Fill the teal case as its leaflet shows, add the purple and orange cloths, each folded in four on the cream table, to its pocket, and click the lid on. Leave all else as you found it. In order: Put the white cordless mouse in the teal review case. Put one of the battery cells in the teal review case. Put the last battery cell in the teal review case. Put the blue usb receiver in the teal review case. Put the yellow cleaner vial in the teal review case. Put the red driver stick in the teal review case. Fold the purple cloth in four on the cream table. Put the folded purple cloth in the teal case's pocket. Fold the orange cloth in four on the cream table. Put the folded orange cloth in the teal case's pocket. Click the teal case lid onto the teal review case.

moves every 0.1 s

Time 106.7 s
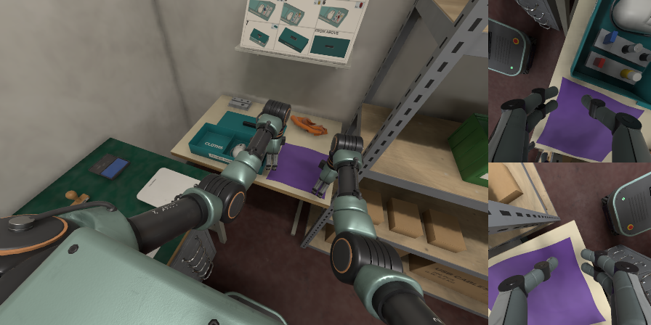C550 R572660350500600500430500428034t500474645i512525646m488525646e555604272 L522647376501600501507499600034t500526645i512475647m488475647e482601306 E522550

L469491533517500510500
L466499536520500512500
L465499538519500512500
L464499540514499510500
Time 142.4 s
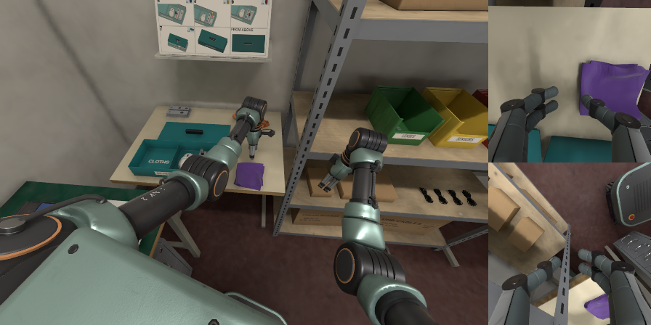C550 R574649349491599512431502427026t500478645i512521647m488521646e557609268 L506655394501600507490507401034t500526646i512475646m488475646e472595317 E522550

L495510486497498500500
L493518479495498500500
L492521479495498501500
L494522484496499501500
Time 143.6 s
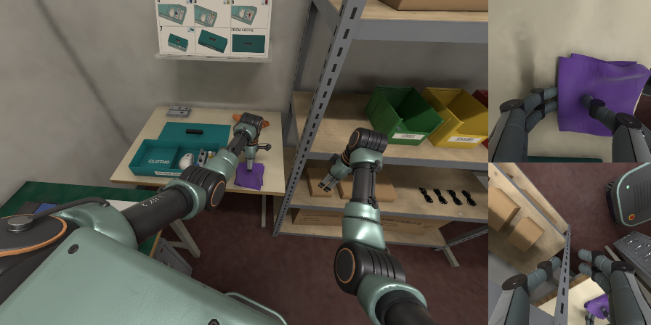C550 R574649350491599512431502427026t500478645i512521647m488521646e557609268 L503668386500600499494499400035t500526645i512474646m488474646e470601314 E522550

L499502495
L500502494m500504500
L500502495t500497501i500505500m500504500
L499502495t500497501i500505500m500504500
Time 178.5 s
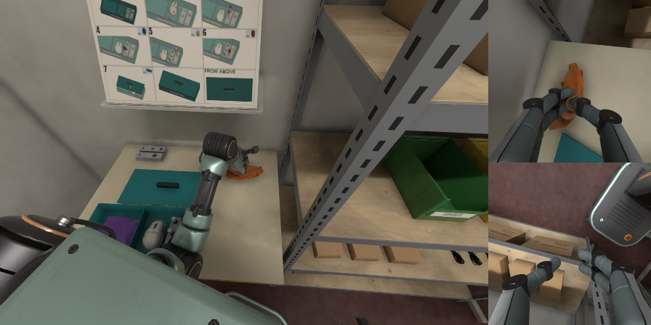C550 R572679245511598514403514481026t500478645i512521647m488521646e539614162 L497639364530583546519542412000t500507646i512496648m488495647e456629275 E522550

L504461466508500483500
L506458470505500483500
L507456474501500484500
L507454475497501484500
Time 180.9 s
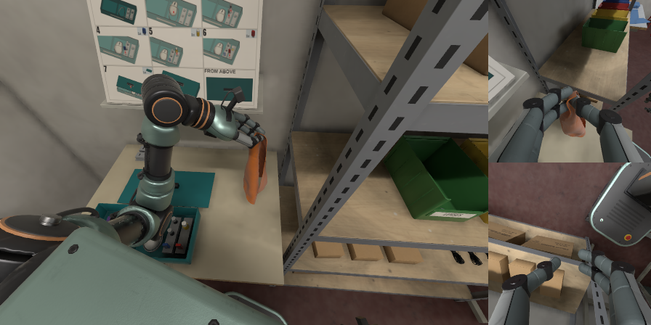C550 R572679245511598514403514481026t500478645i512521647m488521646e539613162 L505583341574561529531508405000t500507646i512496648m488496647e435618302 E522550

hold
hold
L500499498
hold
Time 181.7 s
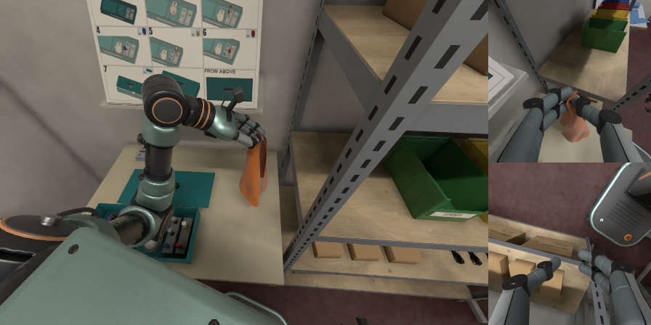C550 R572679245511598514403514481026t500478645i512521647m488521646e538613162 L505583341574561529531508405000t500507646i512496648m488496647e436618302 E522550

hold
hold
hold
hold
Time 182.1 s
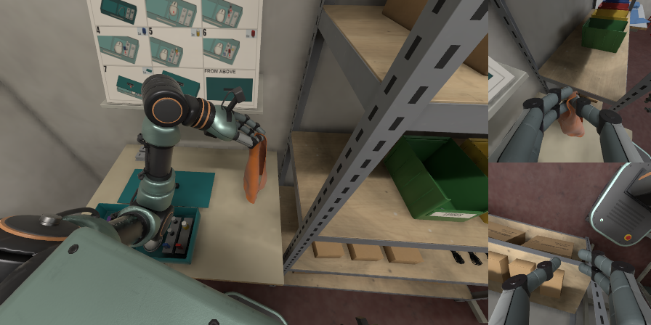C550 R572679245511598514403514481026t500478645i512521647m488521646e538613162 L505583341574561529531508405000t500507646i512496648m488496647e436618302 E522550

hold
hold
hold
hold
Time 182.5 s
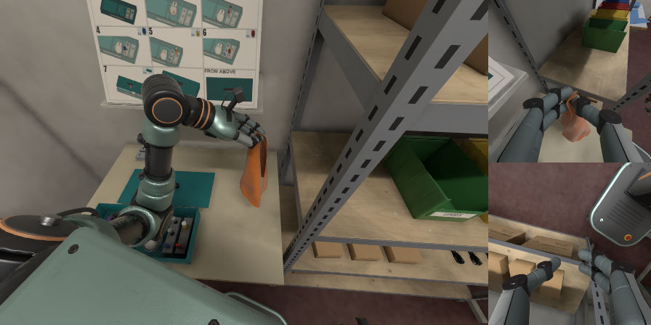C550 R572679245511598514403514481026t500478645i512521647m488521646e538613162 L505583341574561529531508405000t500507646i512496648m488496647e436618302 E522550

hold
hold
hold
hold
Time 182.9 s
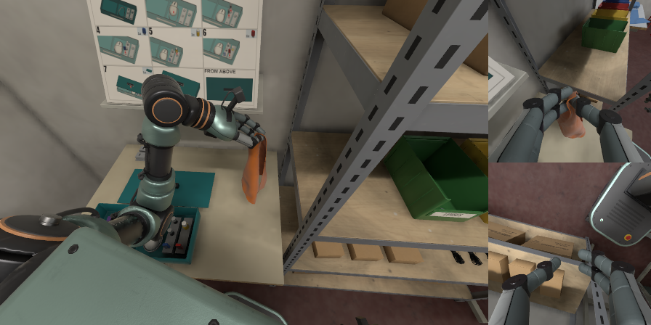C550 R572679245511598514403514481026t500478645i512521647m488521646e538613162 L505583341574561529531508405000t500507646i512496648m488496647e436618302 E522550

hold
hold
hold
hold
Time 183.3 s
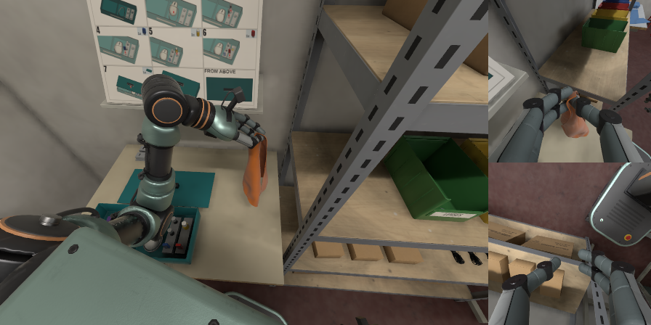C550 R572679245511598514403514481026t500478645i512521647m488521646e538613162 L505583341574561529531508405000t500507646i512496648m488496647e436618302 E522550

hold
hold
hold
hold
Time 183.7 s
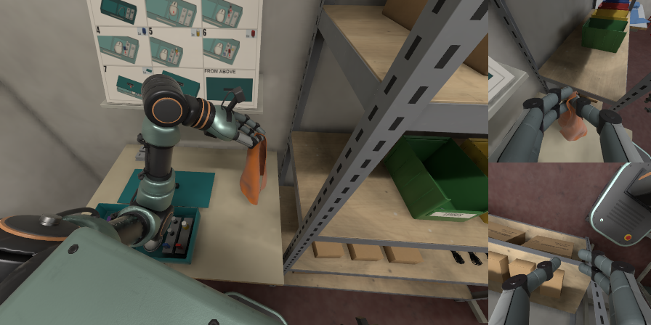C550 R572679245511598514403514481026t500478645i512521647m488521646e538613162 L505583341574561529531508405000t500507646i512496648m488496647e436618302 E522550

hold
hold
hold
hold
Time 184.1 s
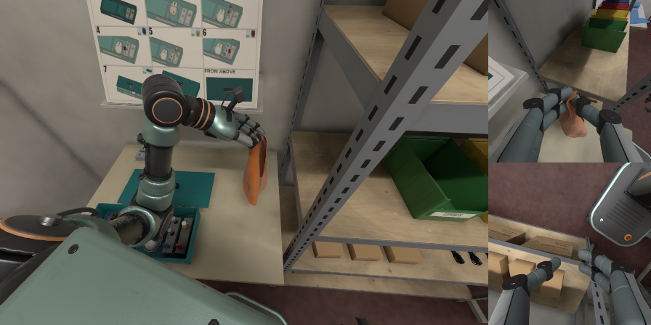C550 R572679245511598514403514481026t500478645i512521647m488521646e538613162 L505583341574561529531508405000t500507646i512496648m488496647e436618302 E522550

hold
hold
hold
hold
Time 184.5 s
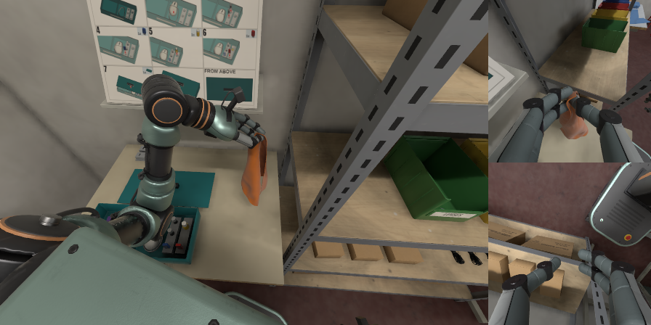C550 R572679245511598514403514481026t500478645i512521647m488521646e538613162 L505583341574561529531508405000t500507646i512496648m488496647e436618302 E522550

hold
hold
hold
hold
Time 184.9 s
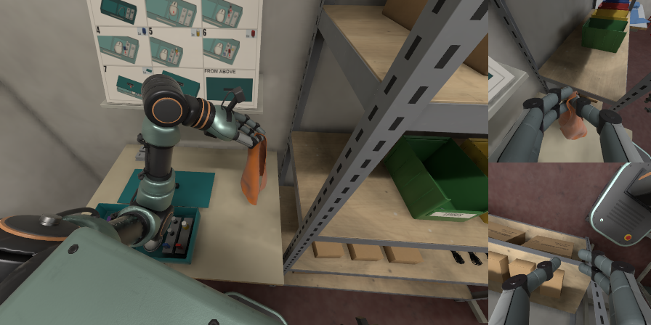C550 R572679245511598514403514481026t500478645i512521647m488521646e538613162 L505583341574561529531508405000t500507646i512496648m488496647e436618302 E522550

hold
hold
hold
hold
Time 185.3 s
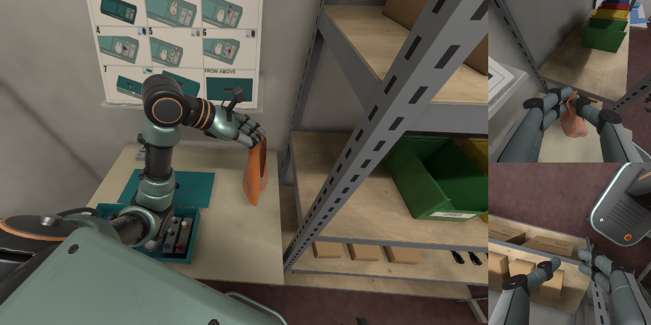C550 R572679245511598514403514481026t500478645i512521647m488521646e538613162 L505583341574561529531508405000t500507646i512496648m488496647e436618302 E522550

hold
hold
hold
hold
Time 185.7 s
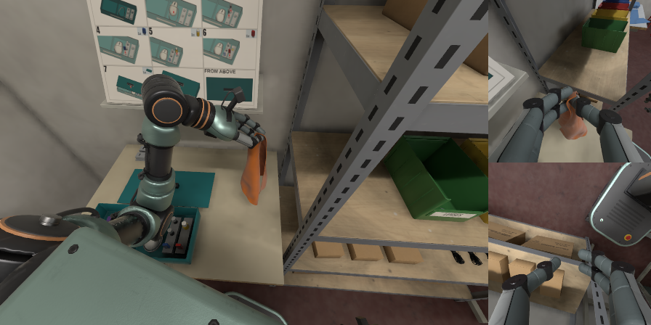C550 R572679245511598514403514481026t500478645i512521647m488521646e538613162 L505583341574561529531508405000t500507646i512496648m488496647e436618302 E522550

hold
B499500500
B494499503
B486498507
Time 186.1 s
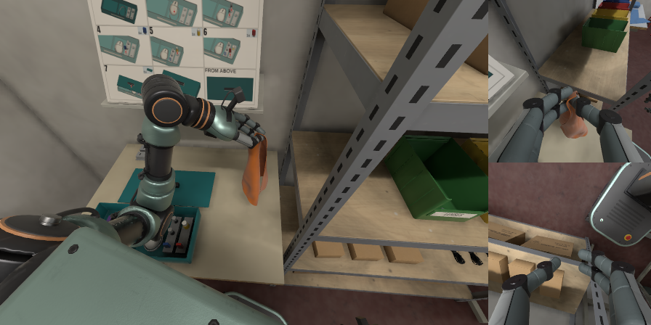C550 R572679244511598514403514481026t500478645i512521647m488521646e538613161 L505583340574561529531508405000t500507646i512496648m488496647e436618302 E522550

B475497513
B464496518
B454494523
B446493528
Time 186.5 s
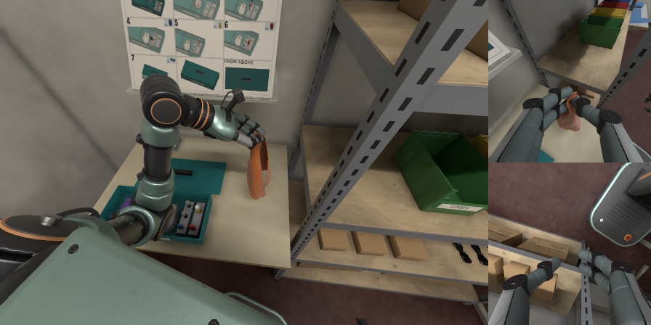C550 R572679244511598514403514481026t500478645i512521647m488521646e539613163 L505582340574561529531508405000t500507646i512496648m488496647e437618304 E522550

B440492531
B435491534
B431490536
B430490537
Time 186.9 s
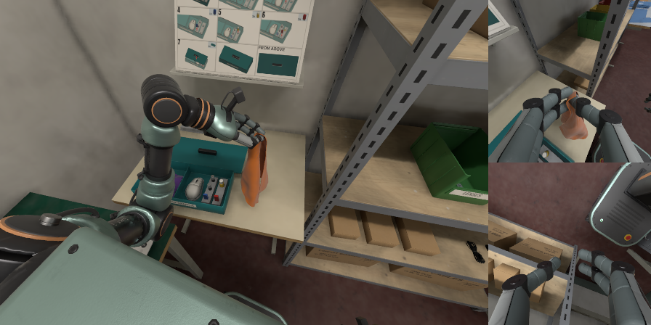C550 R572679244511598514403514481026t500478645i512521647m488521646e539613164 L505583340574561529531508405000t500507646i512496648m488496647e438618306 E522550

B429490537
B431491536
B435491533
B439492531
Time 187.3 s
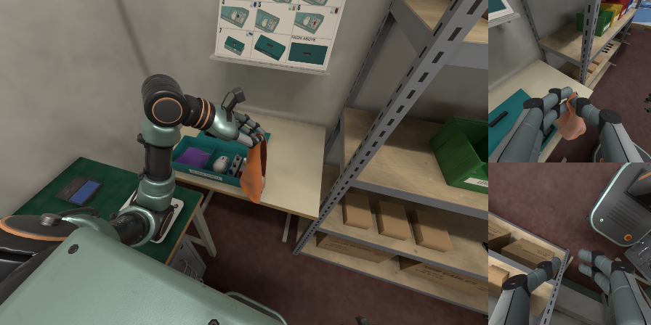C550 R572679245512598514403514481026t500478645i512521647m488521646e539614165 L505582341574561529531508405000t500507646i512496648m488496647e438618306 E522550

B444492529
B454494525
B462495520
B472497514
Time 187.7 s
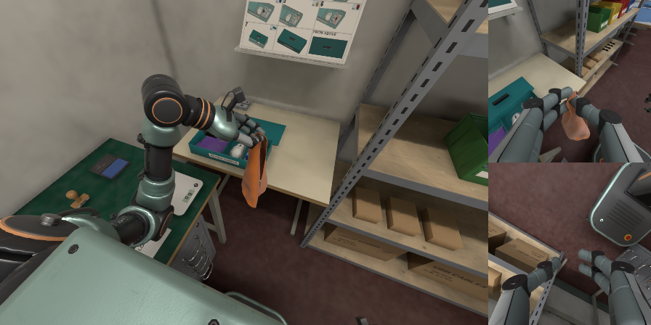C550 R572679245512598515403514481026t500478645i512521647m488521646e539614165 L505582341574561529531509405000t500507646i512496648m488496647e437618305 E522550

B482498509
hold
hold
hold
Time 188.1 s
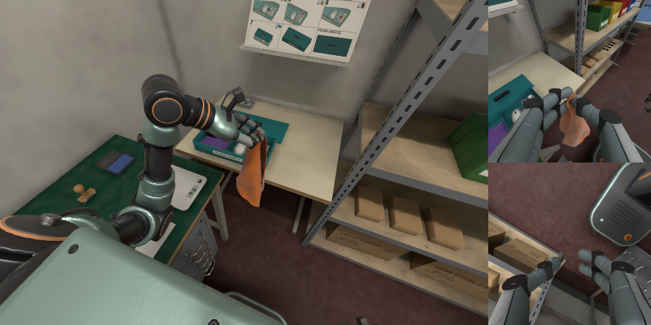C550 R572679245511598514403514481026t500478645i512521647m488521646e539613163 L505582341574561529531509405000t500507646i512496648m488496647e436618303 E522550

B499500500
hold
hold
hold
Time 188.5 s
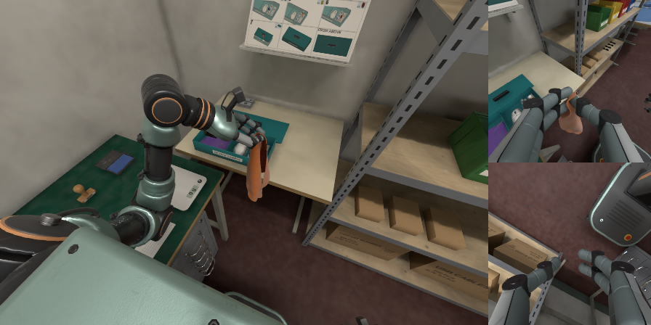C550 R572679245511598514403514481026t500478645i512521647m488521646e539613162 L505582341574561529531508405000t500507646i512496648m488496647e436618302 E522550

hold
hold
hold
hold
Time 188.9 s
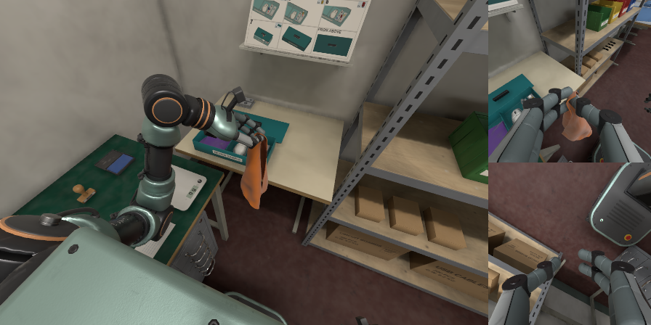C550 R572679245511598514403514481026t500478645i512521647m488521646e538613162 L505583341574561529531508405000t500507646i512496648m488496647e436618302 E522550

hold
hold
hold
hold
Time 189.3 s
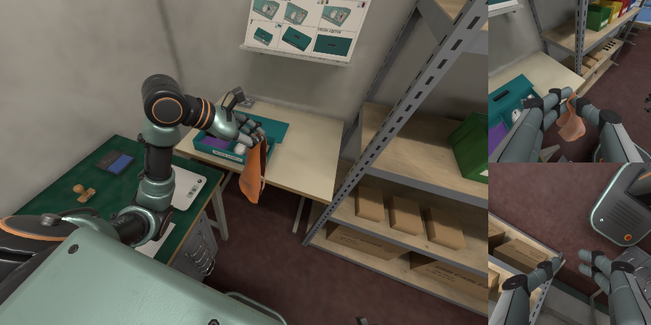C550 R572679245511598514403514481026t500478645i512521647m488521646e538613162 L505583341574561529531508405000t500507646i512496648m488496647e436618302 E522550

hold
hold
hold
R498502511503506504500 L506497503
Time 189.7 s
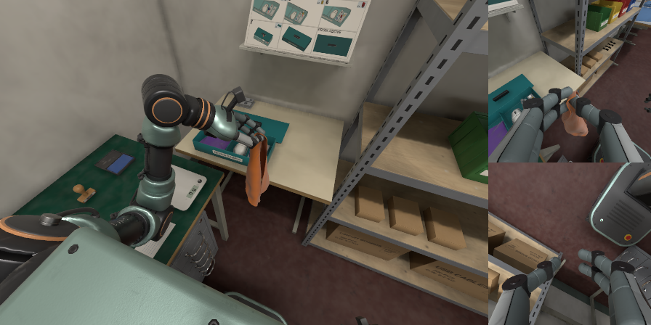C550 R572679245511598514403514481026t500478645i512521647m488521646e539613162 L505583341574561529531508405000t500507646i512496648m488496647e436618302 E522550

R496504524506512508500 L512495508500501499500
R495507538510519513500 L520493514500501498500
R494508546512523516500 L524492518501501498500
R494507550512525517500 L526491518501501498500
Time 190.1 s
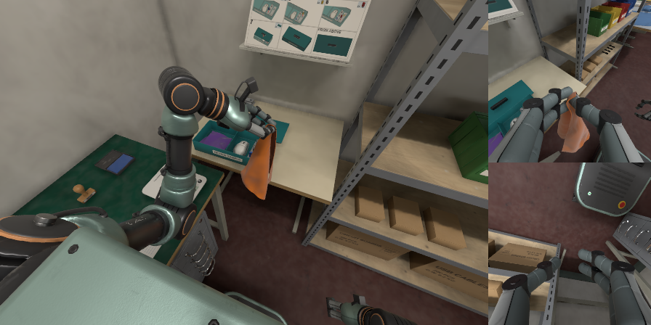C550 R569682262499596527401496510026t500478645i512521647m488521646e542620170 L514580347576559528529508405000t500507646i512496648m488496647e450618302 E522550

R494505550511525518500 L526491517501502499500
R494502552511525519500 L526491517
R495499552511524520500 L526491518
R496495552510524521500 L526492519500500500500
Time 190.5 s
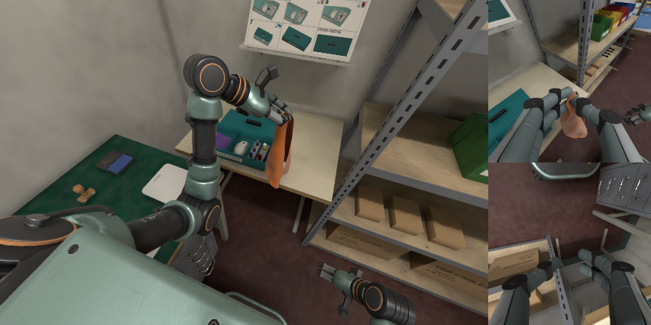C550 R567683284486589544415466541026t500478645i512521647m488521646e546627182 L525577355576559527527508404000t500507646i512496648m488496647e467613303 E522550

R497492552509524522500 L525493520
R498489552508522523500 L524495520500499501500
R499486552508522524500 L524496521500498501500
R500483550507521524500 L524497521500497500500
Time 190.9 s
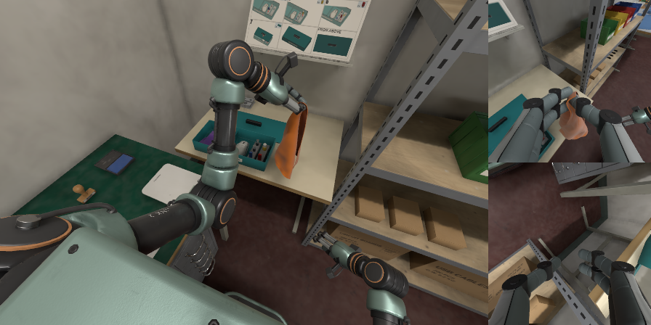C550 R566678306475576560448437558026t500478645i512521647m488521646e551631196 L536575364575560527528508404000t500507646i512496648m488496647e477606305 E522550

R501481549506521525500 L523497522501496500500
R502478549505520526500 L522498523501496501500
R502476548504519527500 L521499523500496501500
R503473548504518527500 L520499522500495500500
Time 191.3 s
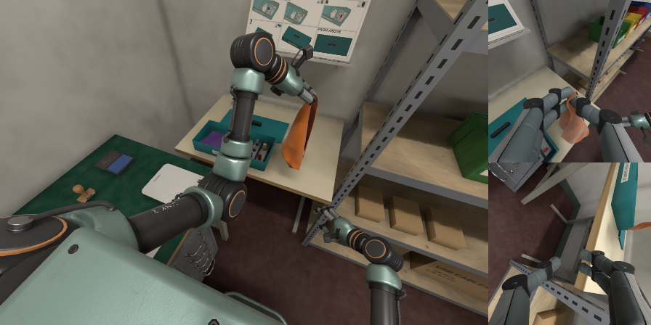C550 R567670324468563571487423562026t500478645i512521647m488521646e555632209 L544575372573561531533508406000t500507646i512496648m488496647e483600307 E522550

R504470548504517528500 L520499523500494500500
R505469544503516528500 L518499522500494500500
R506468543503515529500 L517498522501494500500
R507466542502514530500 L515498522501493500500
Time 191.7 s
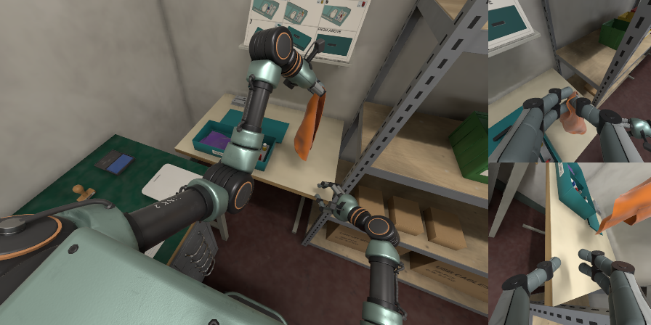C550 R569656347464543583539426555026t500478645i512521647m488521646e559631222 L553575383570561537541508409000t500507646i512497648m488496647e487594309 E522550

R508464541502513530500 L514499522500492500500
R508462539502512530500 L514499521500492500500
R508461538501511531500 L513498521501492500500
R510459537501510532500 L513498521501491500500
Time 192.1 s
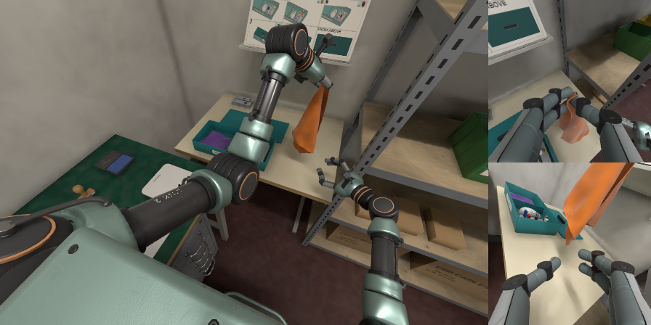C550 R573639364463525590575452544026t500478645i512521647m488521646e564628236 L559575393565561545551509415000t500507646i512497648m488497647e489588311 E522550

R510460534501509531500 L512499521500491500500
R510459533501509531500 L513499521500492499500
R510459532501508531500 L512498521501492499500
R508467526500506525500 L510499517501493500500
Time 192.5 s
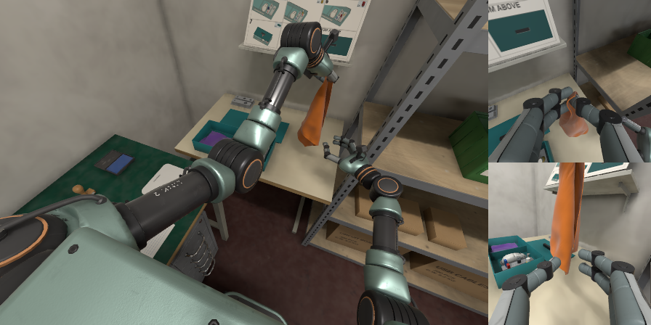C550 R578623377466508594593489534026t500478645i512521647m488521646e567622247 L564575402559561552561509421000t500507646i512497648m488497647e491580313 E522550

R505476518500504517500 L507498512500494500500
R502485509500503509500 L504498506
hold
hold
